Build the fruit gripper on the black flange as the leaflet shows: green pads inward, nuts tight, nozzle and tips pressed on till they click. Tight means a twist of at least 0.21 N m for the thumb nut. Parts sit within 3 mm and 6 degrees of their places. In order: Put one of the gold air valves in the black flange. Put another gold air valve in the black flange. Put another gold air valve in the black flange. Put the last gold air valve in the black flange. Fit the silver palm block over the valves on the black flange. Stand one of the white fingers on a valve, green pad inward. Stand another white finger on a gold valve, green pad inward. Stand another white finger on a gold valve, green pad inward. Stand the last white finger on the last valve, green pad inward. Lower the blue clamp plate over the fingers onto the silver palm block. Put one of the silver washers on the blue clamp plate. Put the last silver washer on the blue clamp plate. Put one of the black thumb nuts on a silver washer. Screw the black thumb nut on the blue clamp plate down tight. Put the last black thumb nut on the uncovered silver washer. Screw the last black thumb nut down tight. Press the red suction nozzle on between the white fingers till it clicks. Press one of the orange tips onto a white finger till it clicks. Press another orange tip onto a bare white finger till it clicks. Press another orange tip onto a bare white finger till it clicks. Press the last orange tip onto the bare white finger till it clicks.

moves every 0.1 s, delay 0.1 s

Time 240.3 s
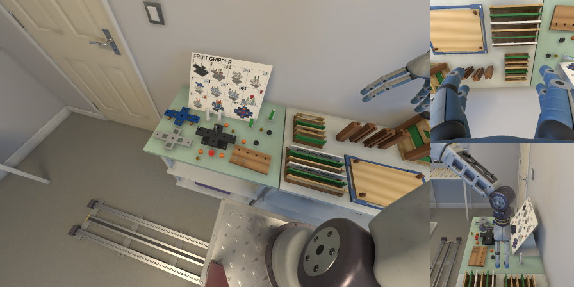C559 R645588345500600500404500528126t518426647i518574647m482574647r482426647e592480281 E517559

hold
B500495500
B500484500
B500468500
B500453500
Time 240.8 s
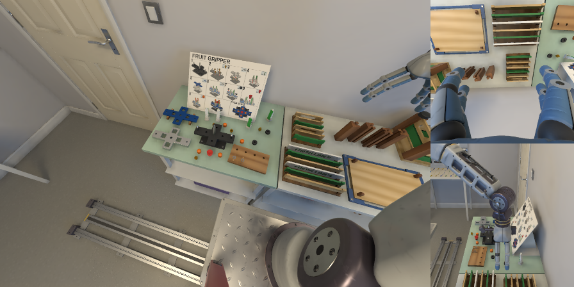C559 R645588345500600500404500528126t518426647i518574647m482574647r482426647e591480281 E517559

B500444501
B500441501
B501443501
B501451500
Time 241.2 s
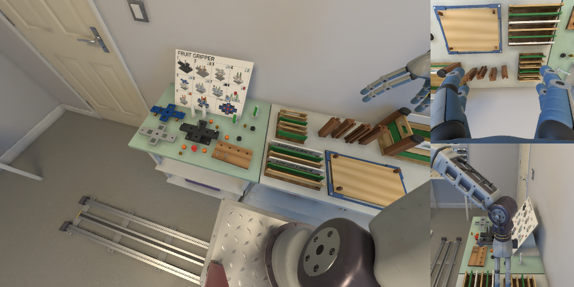C559 R645588345500600500404500528126t518426647i518574647m482574647r482426647e592480281 E517559

B500464500
B499480500
B500494502
B500501508
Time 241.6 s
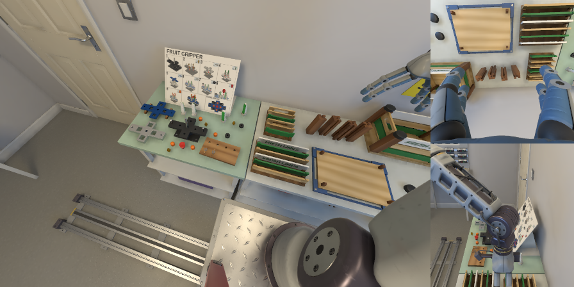C559 R645588345500600500404500528126t518426647i518574647m482574647r482426647e592480281 E517559

B500502517
B500500527
B500499536
B500499545
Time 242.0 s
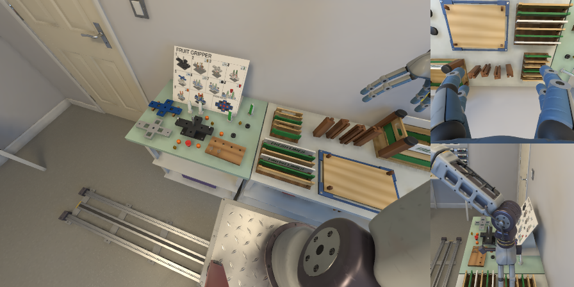C559 R645588345500600500404500528126t518426647i518574647m482574647r482426647e592480281 E517559

B500500553
B500500561
B500500567
B500499573
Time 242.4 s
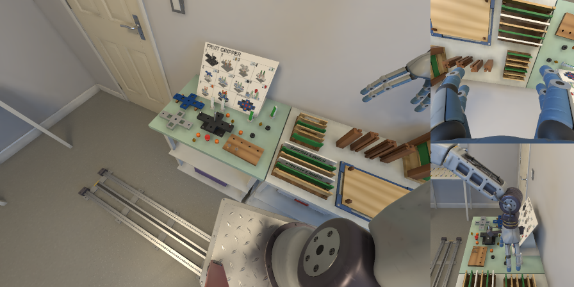C559 R645588345500600500404500528126t518426647i518574647m482574647r482426647e592480281 E517559

B500500578
B500500582
B500500584
B500500586
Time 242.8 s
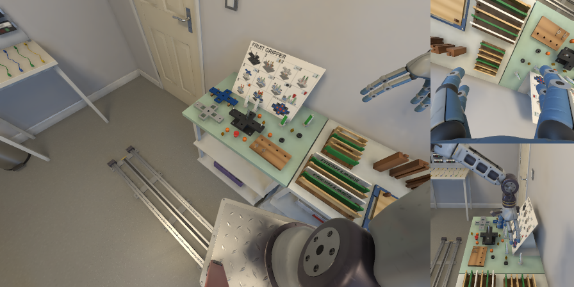C559 R645588345500600500404500528126t518426647i518574647m482574647r482426647e595480279 E517559

B500500587
B500500587
B500500585
B500500582
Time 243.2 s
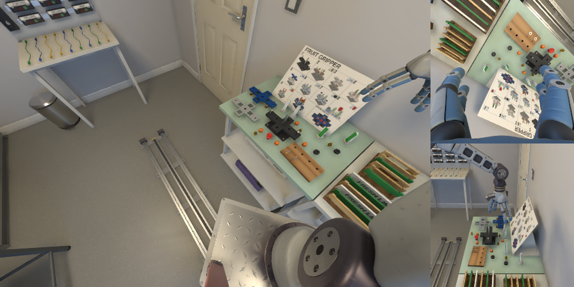C559 R645588345500600500404500528126t518426647i518574647m482574647r482426647e592480281 E517559

B500500579
B500500575
B500500569
B500500563
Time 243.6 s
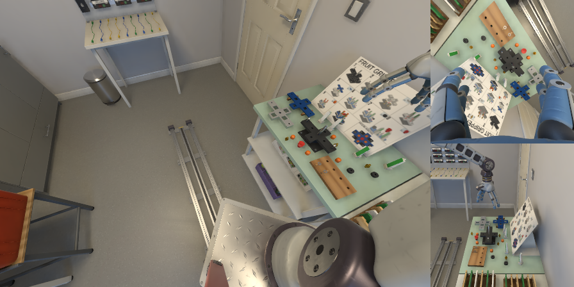C559 R645588345500600500404500528126t518426647i518574647m482574647r482426647e592480281 E517559

B500500556
B500500548
B500500539
B500500530
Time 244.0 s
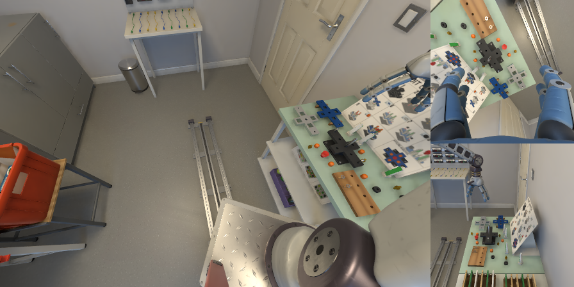C559 R645588345500600500404500528126t518426647i518574647m482574647r482426647e593480280 E517559

B500500521
B500500511
hold
hold
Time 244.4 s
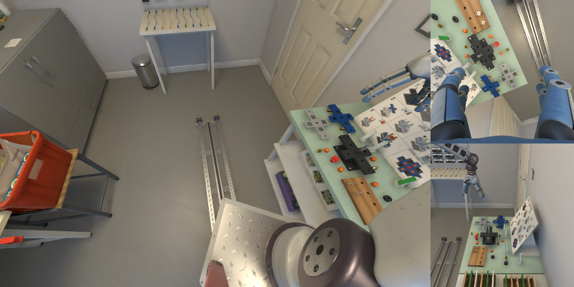C559 R645588345500600500404500528126t518426647i518574647m482574647r482426647e592480281 E517559

hold
hold
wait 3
Re498501499
R500499499e497503499
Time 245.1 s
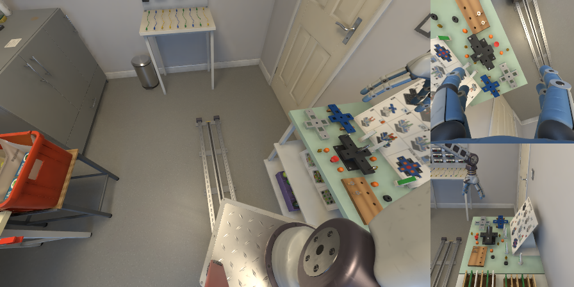C559 R645587345500600500404500528126t518426647i518574647m482574647r482426647e592480280 E517559

Re496504499
Re496504499
Re496505499
Re496506500
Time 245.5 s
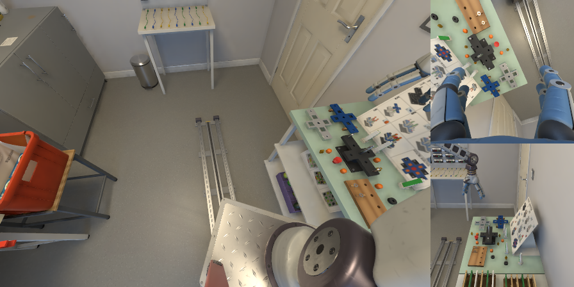C559 R644582341500600500404500528126t518426647i518574647m482574647r482426647e589477276 E517559

Re495507499
Re495509499
Re494510499
Re494512499
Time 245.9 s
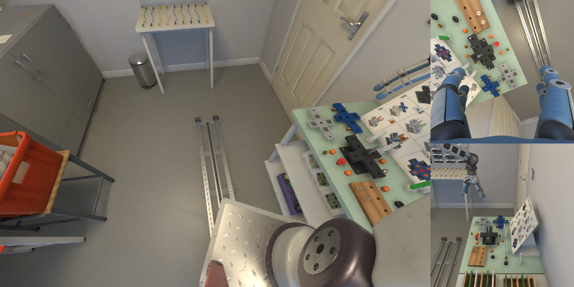C559 R642575336500600500404500528126t518426647i518574647m482574647r482426647e585473270 E517559

Re493513498
Re493514499
Re493514499
Re493515499
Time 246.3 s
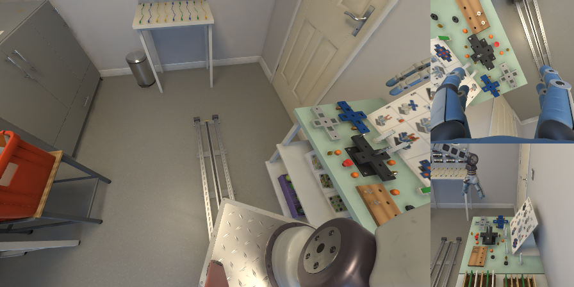C559 R641567331500600500404500528126t518426647i518574647m482574647r482426647e582469265 E517559

Re494516499
Re494516499
Re494516499
Re494517499
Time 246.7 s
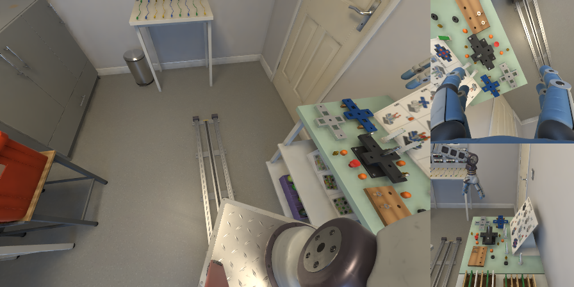C559 R639557326500600500404500528126t518426647i518574647m482574647r482426647e577467259 E517559

Re495518499
R499500500e495518500
Re495518500
Re496519500
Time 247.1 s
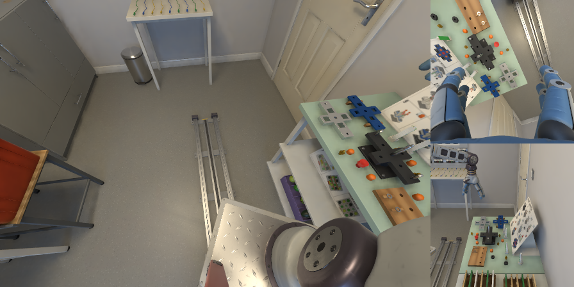C559 R638549322500600500404500528126t518426647i518574647m482574647r482426647e574466255 E517559

Re496520500
Re496520500
R500500500e497520500
Re497520501
